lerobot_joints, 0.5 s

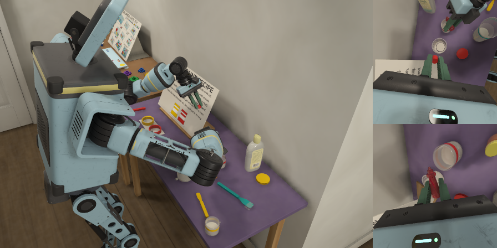R joints 76 40 -95 98 42 -39 -46, 521 -123 96, 49 38 -79, -67 -42 -61, 20. L joints 55 5 -32 97 38 -99 131, 521 17 255, 28 -40 -87, -95 1 -31, 14. Torso joints 500. Base. Camera -166 -1076 1127, 39 69 -61, 87 -49 0
{"right_j1.pos": 75.6, "right_j2.pos": 40.2, "right_j3.pos": -95.2, "right_j4.pos": 97.9, "right_j5.pos": 41.7, "right_j6.pos": -38.7, "right_j7.pos": -46.3, "right_grip.pos": 18, "left_j1.pos": 54.6, "left_j2.pos": 4.9, "left_j3.pos": -32.0, "left_j4.pos": 96.7, "left_j5.pos": 37.7, "left_j6.pos": -99.4, "left_j7.pos": 131.0, "left_grip.pos": 13, "t1.pos": 500.0, "forward.pos": 0.0, "left.pos": 0.0, "turn_left.pos": 0.0}

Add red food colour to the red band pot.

{"right_j1.pos": 75.7, "right_j2.pos": 36.9, "right_j3.pos": -98.6, "right_j4.pos": 102.8, "right_j5.pos": 14.9, "right_j6.pos": -48.2, "right_j7.pos": -52.7, "right_grip.pos": 17, "left_j1.pos": 55.1, "left_j2.pos": 2.6, "left_j3.pos": -32.7, "left_j4.pos": 94.5, "left_j5.pos": 36.0, "left_j6.pos": -98.9, "left_j7.pos": 133.4, "left_grip.pos": 0, "t1.pos": 500.1, "forward.pos": 0.0, "left.pos": -0.1, "turn_left.pos": 0.0}
